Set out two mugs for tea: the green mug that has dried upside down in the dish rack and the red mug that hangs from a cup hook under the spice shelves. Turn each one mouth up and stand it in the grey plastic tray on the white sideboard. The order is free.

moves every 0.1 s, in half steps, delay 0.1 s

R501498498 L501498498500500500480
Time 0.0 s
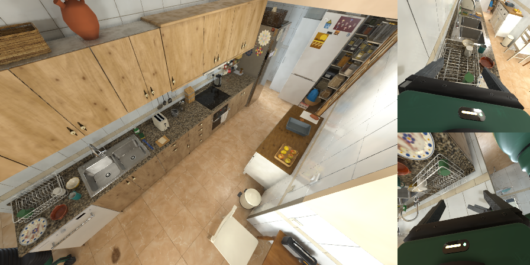C553 R045829225469555578406496466110e065785094 L017827288562556555566500425110e000800237

L511512498495504502500e508506526
L528534497487508506500e521508560
L545554499480514508500e536502574
L556566498476516509500
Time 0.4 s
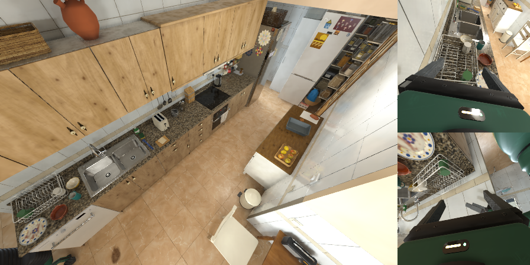C553 R045829224469555578406496466110e064786094 L021832287563561548563497422109e000801243

L559574495475516510500
L560578493477512511500e565482563
L554582496481506512500e572466548
L549584500487500513500
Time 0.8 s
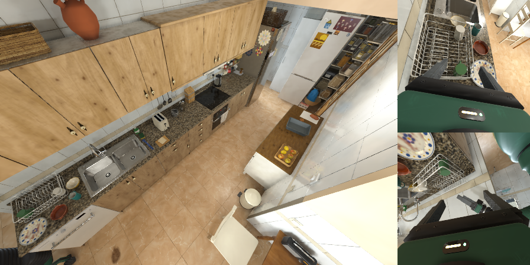C553 R045829225469555578406496466110e064785094 L034850288562573530555487418090e000798258

L544586502494492513500
R499498497 L539588503500486513500
L534588505506482513500e605468532
L532584507509480511500e609492540
